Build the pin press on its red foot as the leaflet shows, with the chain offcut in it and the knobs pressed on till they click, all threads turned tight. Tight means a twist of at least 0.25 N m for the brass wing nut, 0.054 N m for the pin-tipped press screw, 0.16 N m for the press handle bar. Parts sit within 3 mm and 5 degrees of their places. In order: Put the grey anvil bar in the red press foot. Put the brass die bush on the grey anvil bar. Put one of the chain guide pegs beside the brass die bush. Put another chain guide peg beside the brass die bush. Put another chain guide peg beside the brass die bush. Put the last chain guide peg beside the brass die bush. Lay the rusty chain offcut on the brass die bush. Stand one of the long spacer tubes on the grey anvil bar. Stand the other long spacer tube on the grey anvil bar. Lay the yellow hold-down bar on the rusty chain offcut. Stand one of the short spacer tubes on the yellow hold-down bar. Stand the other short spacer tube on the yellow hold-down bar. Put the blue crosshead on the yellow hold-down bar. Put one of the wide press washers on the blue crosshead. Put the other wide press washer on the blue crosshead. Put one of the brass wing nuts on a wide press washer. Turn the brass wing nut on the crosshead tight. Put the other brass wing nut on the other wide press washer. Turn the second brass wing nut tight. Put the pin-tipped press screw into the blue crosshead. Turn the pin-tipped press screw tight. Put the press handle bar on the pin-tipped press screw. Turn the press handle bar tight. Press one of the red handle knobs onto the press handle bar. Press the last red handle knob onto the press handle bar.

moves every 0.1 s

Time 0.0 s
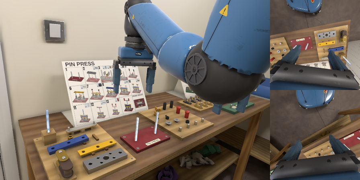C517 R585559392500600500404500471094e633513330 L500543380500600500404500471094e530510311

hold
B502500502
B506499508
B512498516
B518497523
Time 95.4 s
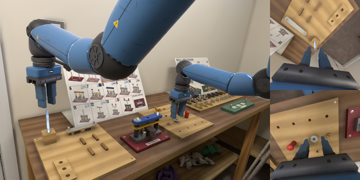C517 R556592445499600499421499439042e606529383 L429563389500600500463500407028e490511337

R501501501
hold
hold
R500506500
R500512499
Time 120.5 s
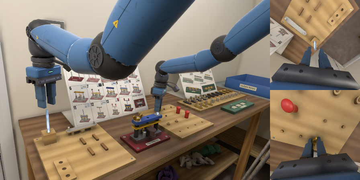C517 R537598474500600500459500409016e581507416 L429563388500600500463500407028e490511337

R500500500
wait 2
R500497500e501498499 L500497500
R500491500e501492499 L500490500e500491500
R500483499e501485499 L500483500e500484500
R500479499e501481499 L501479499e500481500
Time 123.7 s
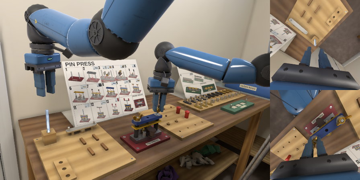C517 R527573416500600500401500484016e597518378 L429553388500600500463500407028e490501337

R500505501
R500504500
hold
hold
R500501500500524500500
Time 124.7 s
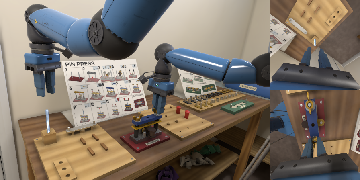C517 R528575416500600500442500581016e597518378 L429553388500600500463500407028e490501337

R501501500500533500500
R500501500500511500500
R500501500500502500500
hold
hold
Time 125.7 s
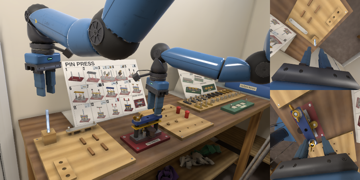C517 R522575417500600500457500590046e594517380 L429553388500600500463500407028e490501337

R477500505500496500500
R487500515500496500500
R503500521500496500500
R517499522500496501500
R527499517500496501500
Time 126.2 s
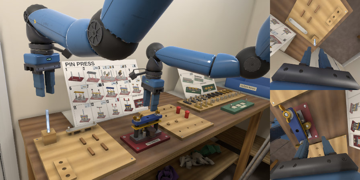C517 R521575426500600499450500587045e589514384 L429553388500600500463500407028e490501337

R531500509501496500500
R525501495501495500500
R514500484500495500500
R498501477500496499500
R484501474500496499500
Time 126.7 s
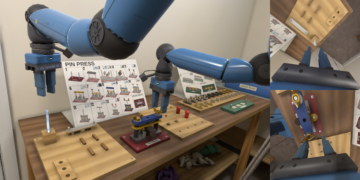C517 R529575422500600500444500583045e597518380 L429553389500600500463500407028e490501337

R474501478500496500500
R469500487500496500500
R474499501500496500500
R484500513499496500500
R498500521499496500500
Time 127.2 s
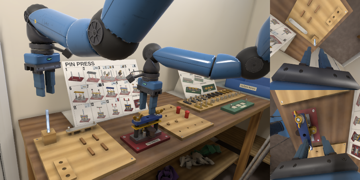C517 R517575418501600500437501578046e588514382 L429553388500600500463500407028e490501337

R512499525500496501500
R523499522501496501500
R528500515501496500500
R525501500500496500500
R516500487500496500500
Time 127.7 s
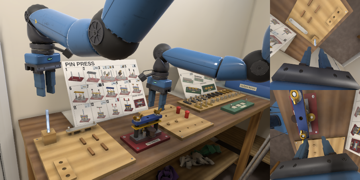C517 R528575426499600500431500573045e594516382 L429553389500600500463500407028e490501337

R503500477500496499500
R490501471500495499500
R479501473500495500500
R472500481500496500500
R474499496500496500500
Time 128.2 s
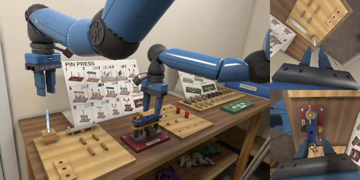C517 R519575414501600501425500566046e592517379 L429553388500600500463500407028e490501337

R481500509499496500500
R494500521499496501500
R506499528500496501500
R518499526500496500500
R525499520501496500500
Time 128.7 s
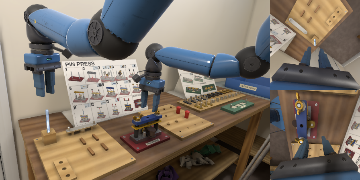C517 R521575425500600500420500560045e588514384 L429553388500600500463500407028e490501337

R524500505501496500500
R518501490500496500500
R508501478500496500500
R496501470500496499500
R484501470500495499500
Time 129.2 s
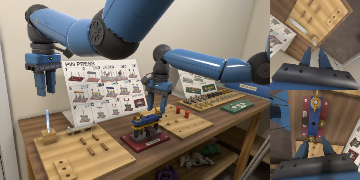C517 R525576417500600500416500554045e595517379 L429553389500600500463500407028e490501337

R476500476500495500500
R475499490500496500500
R480500505499497500500
R490500519499496501500
R501499529500496501500
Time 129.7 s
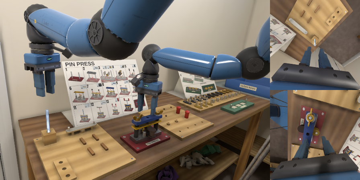C517 R516576418501600500412501547046e587515381 L429553388500600500463500407028e490501337

R513500529500496501500
R520500523500496501500
R523500509500496500500
R520500494501496499500
R510500480501496499500
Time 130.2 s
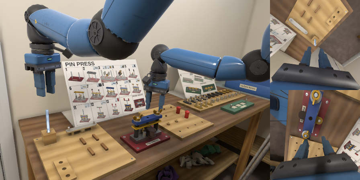C517 R525576424500600500408500540045e593516382 L429553389500600500463500407028e490501337

R502500471500496500500
R502500477
R506500487499499500500
R505500495
hold
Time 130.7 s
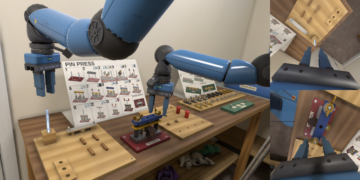C517 R527576416500600500407500537045e598518378 L429553388500600500463500407028e490501337

hold
hold
R500500500500500500460
R500499499500500500460
R500499499500500500460
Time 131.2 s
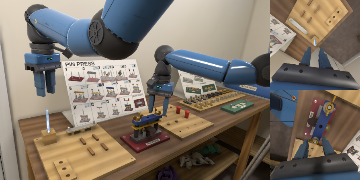C517 R527576416500600500407500537045e598518378 L429553388500600500463500407028e490501337

hold
hold
hold
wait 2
R500500500500500500461
hold
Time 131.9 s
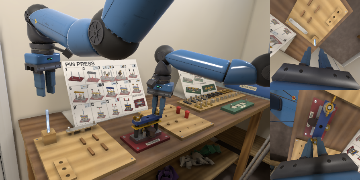C517 R527576416500600500407500537017e597518378 L429553388500600500463500407028e490501337

hold
hold
R500500500500510500500
R500500500500528500500
R500500500500540500500
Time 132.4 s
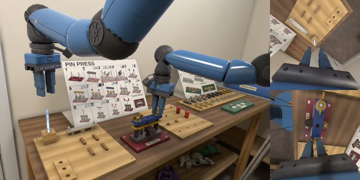C517 R527576416500600500421500562016e597518378 L429553388500600500463500407028e490501337

R500500500500543500500
R501500500500544500500
R501500500500544500500
R501500500500534500500
R501500499500517500500
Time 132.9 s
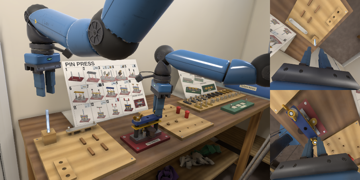C517 R527576416500600500479500598017e598518378 L429553388500600500463500407028e490501337

hold
hold
R501500499500502499510 L500507500
R501500499500502499509 L500517499
L499526499
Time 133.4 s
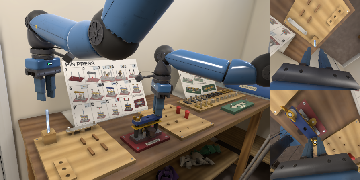C517 R527576416500600500481500598017e598518378 L429559388500600500463500407028e490501337

L499531499
R500500500 L499529499
L500525500
L500524500
L500523500
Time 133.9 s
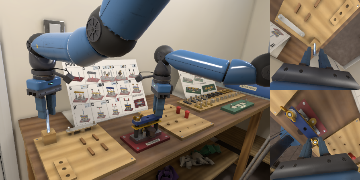C517 R527576416500600500482500598026e597518378 L429574388500600499463500407028e489500338

L500521500
L500517500501500500472
L500509500
L500503500
hold
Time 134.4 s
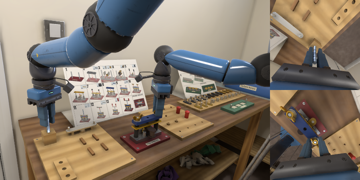C517 R527576416501600500482500598026e597518378 L429581388500600500463500407011e487498339

hold
hold
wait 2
R500489500 L501490499
R502480501500497501500 L501479499
R511482510501486501500 L500475500
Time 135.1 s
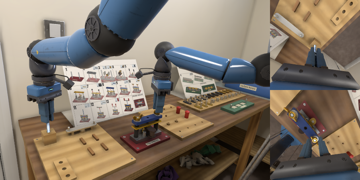C517 R527572416500600500480500598026e598518378 L429576388500600501463501407009e489500338

R521488519503475501512 L501475500
R527497524504468501500 L505476501
R529505527505465501500 L511478503
R528510528505464501500 L526484506
R528512527506464500500 L543489509
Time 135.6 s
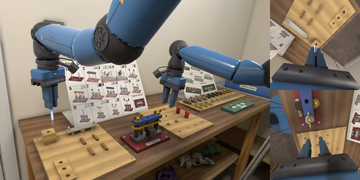C517 R540571428496600506434493575028e606520376 L432565389500600501463501407009e494504336

R529513527506464499500 L552490510
R529512527507464499500 L556490511
R528512527507464499500 L557490512
R529512527508464498500 L557490512
R528512527508464497500 L556490512
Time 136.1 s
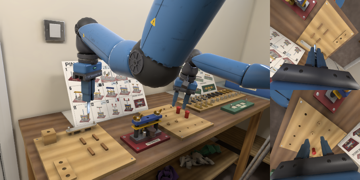C517 R557578445490598514401489506038e612521374 L465558396500600500463500407009e511513332

R527512526508464496500 L556490512500499500500
R526512525509466496500 L556490512
R525511523508470496500 L556491512
R520507518506477497500 L557490512
R513505512505484498500 L556491512
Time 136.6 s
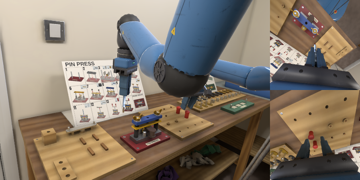C517 R570585458485597520414497449038e614521375 L496553403499600500463500407009e523515331

R506503506503491498500 L551500511
L543510509
L530516507
L517517504500500499500
R500499500 L508510502
